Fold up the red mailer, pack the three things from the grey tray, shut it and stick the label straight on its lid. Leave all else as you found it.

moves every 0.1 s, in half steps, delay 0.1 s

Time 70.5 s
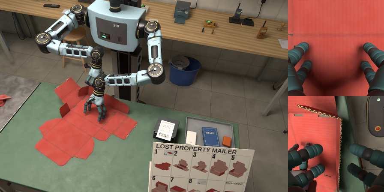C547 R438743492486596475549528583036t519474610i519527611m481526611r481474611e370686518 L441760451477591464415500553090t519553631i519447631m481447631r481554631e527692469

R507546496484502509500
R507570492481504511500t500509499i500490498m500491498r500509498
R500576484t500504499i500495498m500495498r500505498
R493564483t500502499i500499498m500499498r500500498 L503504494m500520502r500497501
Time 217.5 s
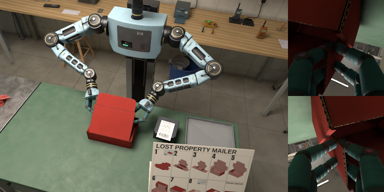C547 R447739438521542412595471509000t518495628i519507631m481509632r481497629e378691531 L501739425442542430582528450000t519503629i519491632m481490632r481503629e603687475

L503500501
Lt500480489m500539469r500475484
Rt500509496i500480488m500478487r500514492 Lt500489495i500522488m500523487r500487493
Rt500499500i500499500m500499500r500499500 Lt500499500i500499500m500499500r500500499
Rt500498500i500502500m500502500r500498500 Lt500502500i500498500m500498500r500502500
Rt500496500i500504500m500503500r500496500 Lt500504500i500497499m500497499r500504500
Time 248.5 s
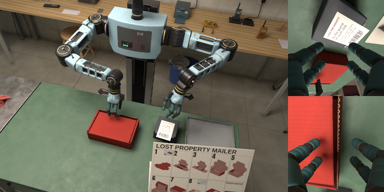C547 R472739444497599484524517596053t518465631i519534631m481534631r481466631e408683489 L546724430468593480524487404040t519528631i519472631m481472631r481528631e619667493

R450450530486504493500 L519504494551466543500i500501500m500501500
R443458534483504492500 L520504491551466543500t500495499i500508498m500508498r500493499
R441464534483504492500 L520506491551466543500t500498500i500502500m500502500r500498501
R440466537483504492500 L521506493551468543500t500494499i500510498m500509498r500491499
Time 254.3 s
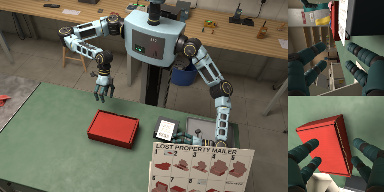C547 R459724454497593464548533581055t518464631i519536631m481536631r481465631e403677524 L552744398403512520512599498034t519525631i519475631m481475631r481525631e615708458

L460506516e496512508
hold
L493498505
hold
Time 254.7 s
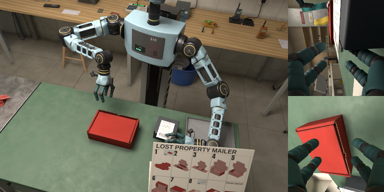C547 R459724454497593464548533581055t518464631i519536631m481536631r481465631e402677524 L544746401403512519512599497034t519525631i519475631m481475631r481525631e613711460

hold
L500498503
Lt500494500i500505500m500505500r500495500
hold
Lt500494500i500505500m500505500r500495500
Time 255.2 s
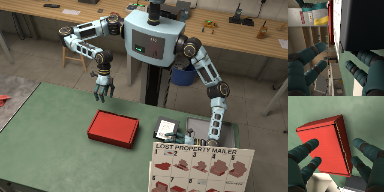C547 R459724454497593464548533581055t518464631i519536631m481536631r481465631e402677524 L544746401403512519512599497031t519524631i519476631m481476631r481524631e613711460

Lt500494500i500505500m500505500r500495500
Lt500494500i500505500m500505500r500495500
Lt500494500i500505500m500505500r500495500
Lt500494500i500505500m500505500r500495500
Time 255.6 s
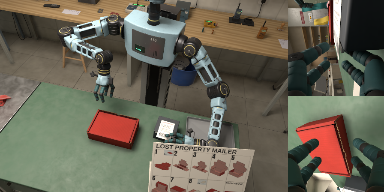C547 R459724454497593464548533581055t518464631i519536631m481536631r481465631e402677524 L544746401403512519512599497017t519515631i519482631m481482631r481517631e613711460

Lt500494500i500505500m500505500r500495500
Lt500494500i500505500m500505500r500495500
Lt500494500i500505500m500505500r500495500
Li500505500m500505500r500495500
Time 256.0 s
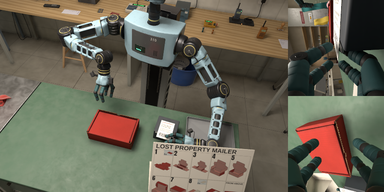C547 R459724454497593464548533581055t518464631i519536631m481536631r481465631e402677524 L544746401403512519512599497004t519508632i519488631m481488631r481512631e613711460

Li500505500m500505500r500495500
Lt500498499i500502499m500501499r500499499
Lt500493496i500508496m500507496r500493496
Lt500489494i500515492m500514493r500486493
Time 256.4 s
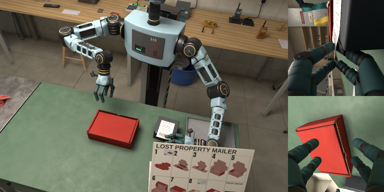C547 R459724454497593464548533581055t518464631i519536631m481536631r481465631e402677524 L544746401403512519512599497000t519505632i519491632m481493631r481507631e613711460

Lt500487493i500519490m500517491r500483491
Li500519490
hold
hold
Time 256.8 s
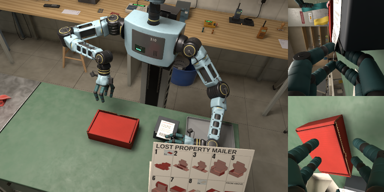C547 R459724454497593464548533581055t518464631i519536631m481536631r481465631e402677524 L544746401403512519512599497000t518503631i519492631m481495630r481505630e613711460

hold
L501498502
L503498500
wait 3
L503492500
L501484502
L502474503
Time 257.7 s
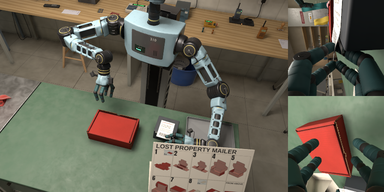C547 R458724454497593464548533581055t518464631i519536631m481536631r481465631e402677524 L544746401403513519512599497000t519503630i519492631m481495630r481505630e613711460

L503464505
L503456508
L504450512e522490514
L503444515
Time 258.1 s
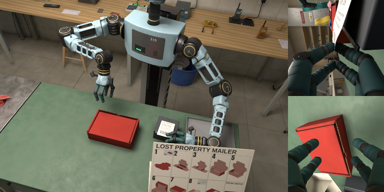C547 R459724454497593464548533581055t518464631i519536631m481536631r481465631e402677524 L545740401403513519512599497000t518503630i519492631m481495630r481505630e616709461

L504444517
L502448513
L503458510e513492508
L502472506
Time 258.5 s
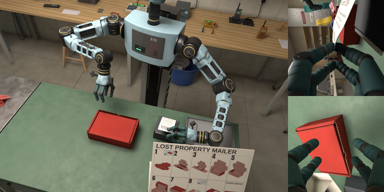C547 R459724454497593464548533581055t518464631i519536631m481536631r481465631e402677524 L545732403403513519513599497000t518503630i519492631m481495630r481505630e621706464

hold
hold
hold
L500498503
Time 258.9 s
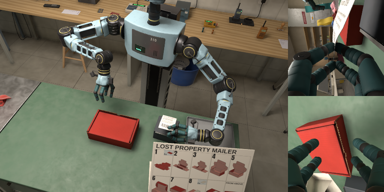C547 R459724454497593464548533581055t518464631i519536631m481536631r481465631e402677524 L545729404403513519512599497000t518503630i519492631m481495630r481505630e622706465

hold
hold
hold
L498498504
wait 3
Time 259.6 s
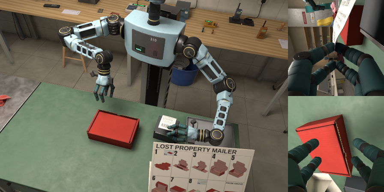C547 R459724454497593464548533581055t518464631i519536631m481536631r481465631e402677524 L545729404403512519512599497000t518503630i519492631m481495630r481505630e622706465

R509504499498496504500t500504500i500496500m500496500r500504500 L463498507498500501500
R520510493496492508500t500506500i500491499m500491499r500509499 L429496511495498503500
R528514488493490510500t500504500i500496500m500496500r500504500 L400494514493498505500
R530516486493490510500t500505500i500495500m500495500r500505500 L391492516491496504500
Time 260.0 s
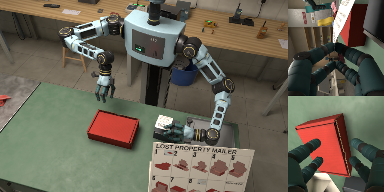C547 R460725453495593462545536582046t518468631i519531631m481531631r481470631e403677523 L539729404402512519511599496000t518503630i519492631m481495630r481505630e620707464

R531514488491490511500t500505500i500496500m500495500r500504500 L388492515491496504500t500489494i500519489e462528488
R531514488491488511500t500510500i500490500m500489500r500510500 L389492517491496504500
R531514488491488511500t500506499i500491498m500490498r500509498 L389494517492496503500
R531516488493488510500t500513496i500480494m500480494r500520494 L389496517492496503500
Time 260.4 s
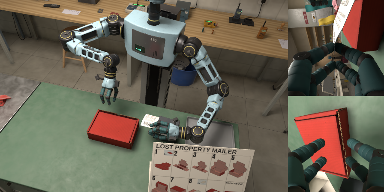C547 R465727450492590458538542583031t518476631i519524631m481523631r481476631e406679517 L521728406402510517509599492000t518503630i519492631m481495630r481505630e614712463

R531516488493488510500t500504500i500497500m500496500r500504500 L387496516492496503500
R531516488493488510500t500507501i500495502m500494502r500505502 L388498515491496504500
R531514488491488511500t500506502i500502503m500501503r500498503 L388500515491496504500e436524482
R531514488491490511500t500503501i500499502m500498501r500502502 L388502515491496504500e433522481
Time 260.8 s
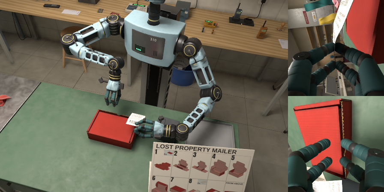C547 R470730448490588453529548583014t518485630i519515630m481514630r481486630e409680512 L502728408402509515507599487000t518503630i519492630m481495630r481505630e605717460

R527512490493490510500t500504500i500497500m500496500r500504500 L388502515491496504500e431518482
R521512492494492509500t500505500i500496500m500495500r500505500 L391502516492496503500
R514508495i500495500m500495500r500505500 L403502515492496503500
Rt500505500i500496500m500495500r500504500 L417502514494496502500
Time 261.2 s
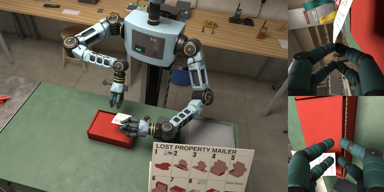C547 R475732446487585449522552582005t518491631i519512631m481510631r481489631e412682507 L484729409401507513505598483000t518503630i519492630m481495630r481505630e594721457

Rt500504500i500495500m500495500r500505500 L445502509
Rt500503500i500495500r500505500 L470500506498498501500
Ri500495500
Rt500504498i500494497m500493497r500507497
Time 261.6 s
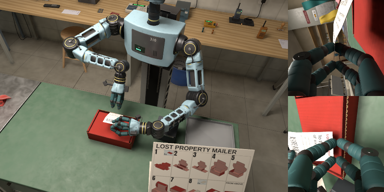C547 R475733446487585449521553582000t518494631i519508631m481507632r481493632e413682506 L475729411401506512504598481000t518503630i519492630m481495630r481505630e586722456

Rt500513494i500482491m500481490r500518490
Rt500521488i500471481m500469480r500530480
Rt500525484i500465474m500464472r500535473
Rr500535473
L503500500
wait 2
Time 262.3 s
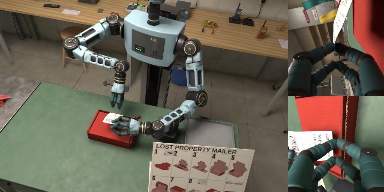C547 R475733446487585449521553582000t518497630i519507631m481504631r481495631e413682506 L475729411401506511504598481000t518503630i519492630m481495630r481505630e586723456

hold
hold
R501502487 L501504502494500502500
R502504472 L501510502490502503500t500490495i499520489
R502510457 L503514500486502505500
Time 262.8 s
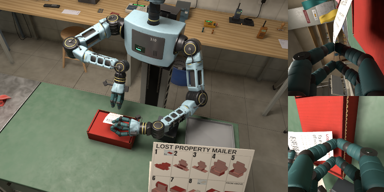C547 R475733445487585449521553582000t518497630i519507631m481504631r481495631e413682506 L475730410401506511504598480000t518503630i519492630m481495630r481505630e586723456

R503514452 L503514500486502505500
R502520457 L503512500488502504500
R500524466 L501508502491502501500
R498528477
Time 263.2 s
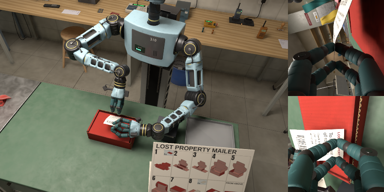C547 R476735438487585449521552582000t518497630i519507631m481504631r481495631e416683503 L476732410401505512501596473000t518503630i519492630m481495630r481505630e585724458

R498530484
R497528490 L501500504
R497526492
R498522494 L502500506
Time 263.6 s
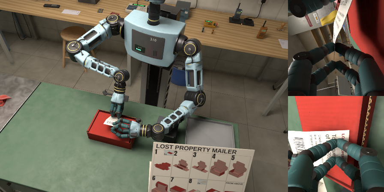C547 R475740434487585449521553582000t518497630i519507631m481504631r481495631e418685502 L476733410401505513501596471000t518503630i519492630m481495630r481505630e584724458

R499518498 L502500506
R500510500
hold
hold
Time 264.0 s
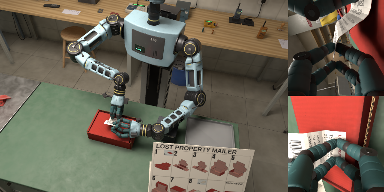C547 R475743433487585449521553582000t518497630i519506631m481504631r481495631e418686502 L476733411401505513501596471000t518504630i519493630m481495630r481505630e585724458

hold
L501496502t500494498i500510495m500508496r500492496
L501494502t500499500i500499500m500499500r500499500
L506492498t500502500i500498500m500498500r500502500
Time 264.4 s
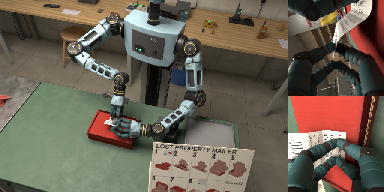C547 R475743433487585449521553582000t518497630i519506631m481504631r481495631e418686502 L476733411401505513501596471000t518504631i519492630m481494630r481506630e585724458

L511492492t500504500i500496500m500496500r500504500
L530490484t500511499i500492500m500493500r500508500
L549490475t500511499i500492500
L572486471t500509499i500496500m500495501r500506501e543486494
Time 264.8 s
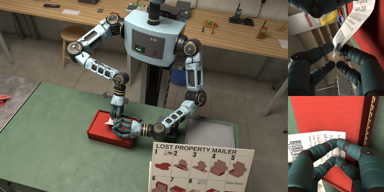C547 R475743433487585449521553582000t518497630i519506630m481504631r481495631e418686502 L478732410401505513501596471007t518511631i519488631m481490630r481510630e586724458

L588482472m500497501e555482498
L601474480e568480503
L601468490e567480509
L574476497t501499500m500499500e550484509
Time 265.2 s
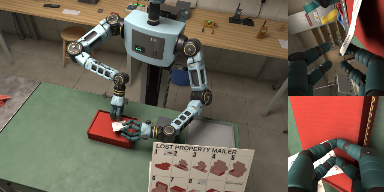C547 R475743433487585449521553582000t518497630i519506631m481504631r481495631e418687502 L491729405401505512502596471020t518520631i519484631m481485631r481515631e594721458

L540486501t501498500
R498500501
Lt500498500
L500498503
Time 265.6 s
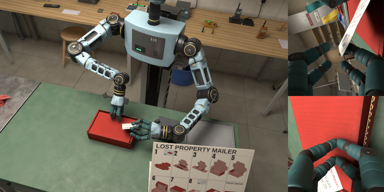C547 R475743433487585449521553582000t518497630i519506631m481504631r481495631e418687502 L500726404401505512501596471018t519518630i519484631m481484631r481515631e601719459

Lt499498501
hold
hold
Lt500499500
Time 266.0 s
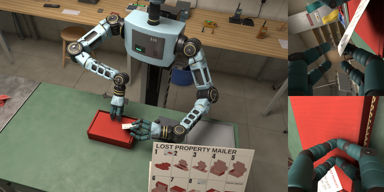C547 R475743433487585449521553582000t518497630i519506631m481504631r481495631e418687502 L500726404401505513501596471016t518516631i519484631m481484631r481515631e601719459

hold
R500498503 Lt500499500i500504500m500505500r500495500
R502488506
R503474510 Li500504500m500505500r500495500
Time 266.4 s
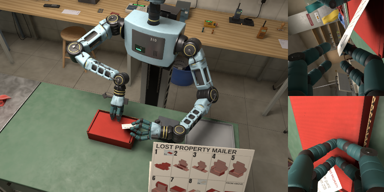C547 R475743433487585449521553582000t518497630i519506631m481504631r481495631e418687502 L500726404401505513501596471015t518515631i519484631m481485631r481515631e601719459

R501458526 Li500504500m500505500r500495500
R500448544 Li500504500m500505500r500495500
R498450560 Li500504500m500505500r500495500
R499458567 Li500504500m500505500r500496500
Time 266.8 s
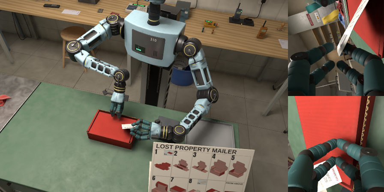C547 R475738436487585449521553582000t518497630i519506631m481504631r481495631e417684503 L500726404401505513501596471009t518515631i519489631m481491631r481508631e601719459

R498474553 Li500504501
Li500504501
Lt500496498i500504498m500506497r500493497
Lt500491496i500509494m500513493r500487493
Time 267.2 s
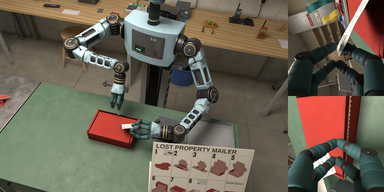C547 R475733445487585448521553582000t518497630i519506631m481504631r481495631e413682506 L500726405401505513501596471005t518515631i519494632m481493632r481507632e601719459

Lt500488495i500514491m500519489r500481489
Lt500492497i500510494m500517491r500483491
R499498506494500502500 L495494503504502499500t500495498i500507496m500514493r500486493
R500500510482500505500 L485482506515506497500i500508496r500485493
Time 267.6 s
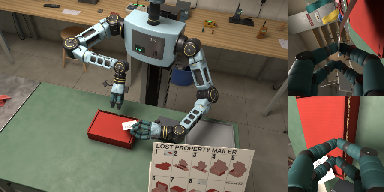C547 R475733445487585449521553582000t518497630i519506631m481504631r481495631e413682506 L500726404401505513501596471000t518510629i519498629m481495631r481505631e601719459

R499500513475500506500 L467478509523512494500t500494498m500515492r500485492
R500500510479500505500 L446482514524520495500r500484492
R500498507 L429492518522528497500i500509495
L421502519516532498500i500510495m500516492
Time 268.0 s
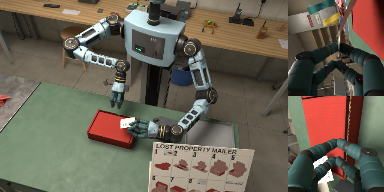C547 R475733446485579440520562576000t518497630i519506631m481504631r481495631e413684507 L496724405402505519502598481000t518510629i519497629m481495631r481506631e597718456

L416508520513534501500t500493497i500511494m500517491r500482491
L416514520511534502500t500492497i500512494m500518490r500481490
L420516522510532503500t500491496i500513493m500519489r500480489
L429516521508530501500m500520489
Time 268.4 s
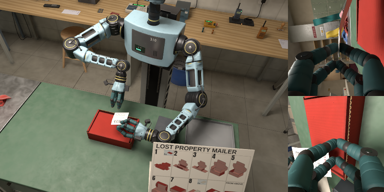C547 R475733446484578439519563575000t518497630i519506631m481504631r481495631e413684507 L483725408407502537498599490000t518509629i519498629m481495631r481505631e580717449

L447512518506522501500
L469506512503514500500
hold
hold
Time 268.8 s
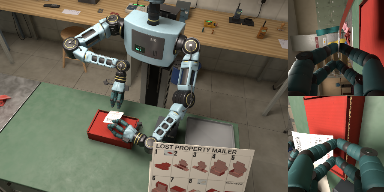C547 R475733446484578439520563575000t518497630i519506631m481504631r481495631e413684507 L473727411414499550495600495000t518509629i519498629m481495631r481505631e564712445

hold
hold
R503498493 L501504504491500504500
R503496483 L501510504480502509500
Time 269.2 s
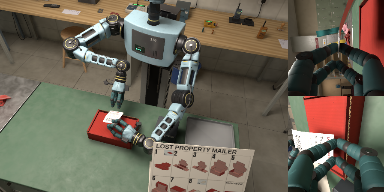C547 R475732446485578439519563575000t518497630i519506631m481504631r481495631e413684507 L473728411414499551495600494000t518509629i519498629m481495631r481505631e563711444

R505500465 L502514506473504514500
R504506453 L503516505470504516500
R500516448 L503514508473504514500
R497526453 L502510506478502511500
